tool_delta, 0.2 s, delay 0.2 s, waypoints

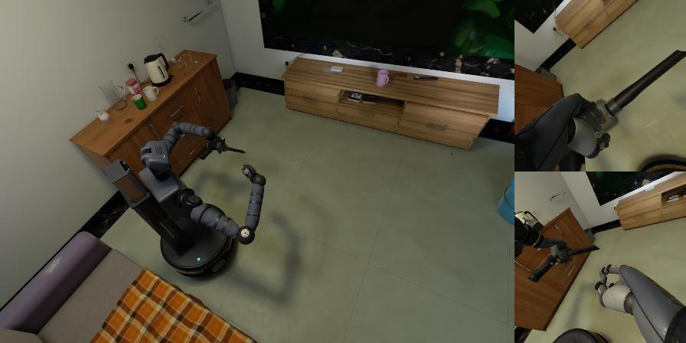R -291 1263 1020, -84 49 24, 36 17 92, 0, tips 32 78 95, 29 110 121, 5 40 64, -10 37 59, -22 37 55. L -448 1291 1265, -13 96 -24, -41 -27 -87, 14, tips 16 -28 123, 21 -62 124, 5 -53 124, -12 -58 121, -28 -71 108. Base. Camera 1961, -11 77 63, 99 15 0

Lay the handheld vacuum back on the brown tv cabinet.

R500500500500501501500t501500500i500499500m500500500r500500500l500500500 L501500499500499500486t500479494i500509498m500504499r501506498l500501500 B500500467
